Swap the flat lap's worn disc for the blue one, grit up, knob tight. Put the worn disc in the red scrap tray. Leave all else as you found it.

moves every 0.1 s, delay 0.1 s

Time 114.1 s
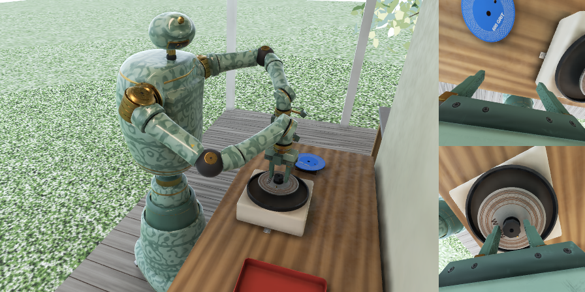C530 R556674489500600500583500445048e492635459 L568669553500600501463501407110e554591620

R499500500500542500500
R499500500500551500500e500494496
R499501501501552501500
R500501501501552501500
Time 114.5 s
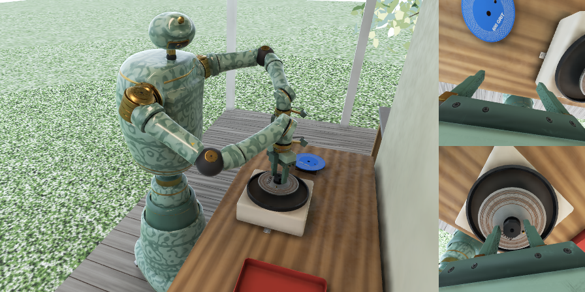C530 R556673489500600500529500404048e492632457 L567669553500600501463501407110e554590620

R500501500500553500500
R499501500500553500500
R499500500500553501500
R499501500501553501500
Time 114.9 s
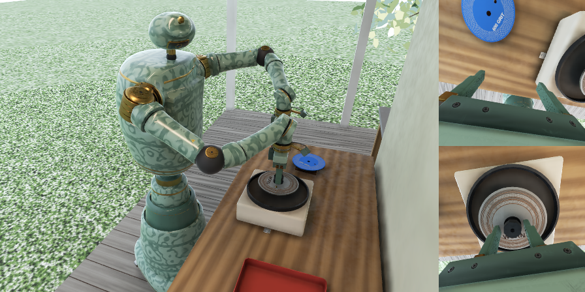C530 R556673489500600500452500412048e493628455 L567669553500600501463501407110e554591620

R500501500500552500500
R499501501500552500500
R499500501500552500500
R499500500501552501500e501494498
